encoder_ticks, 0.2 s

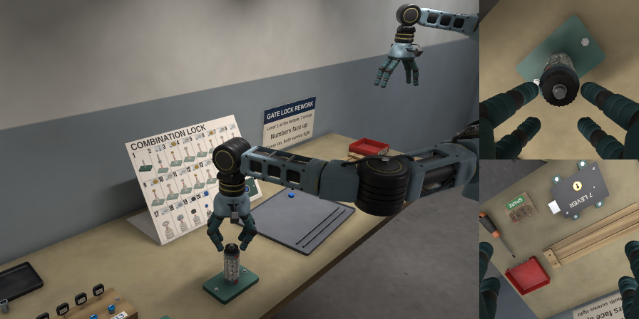R joints 146 33 -125 82 134 -98 -26, 471 -198 379, 0 0 -100, 44 90 0, 112, tips 19 -66 131, 19 66 131, -19 66 131, -19 -66 131. L joints 71 79 -68 63 -94 91 35, 435 612 113, 0 0 -100, 63 78 0, 36, tips 19 26 131, 19 -26 131, -19 -25 131, -19 26 131. Torso joints 661. Base. Camera -143 1153 660, 66 -64 -39, -69 -72 2
3708,2422,621,2986,3567,937,1754,112,19,-66,131,19,66,131,-19,66,131,-19,-66,131,2854,2946,1270,2770,976,3079,2442,36,19,26,131,19,-26,131,-19,-25,131,-19,26,131,661,0,0,2048

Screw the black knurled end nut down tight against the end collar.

3708,2422,621,2985,3567,937,1754,112,19,-66,131,19,66,131,-19,66,131,-19,-66,131,2859,2915,1284,2704,957,3086,2859,36,19,26,131,19,-26,131,-19,-25,131,-19,26,131,661,0,0,2048
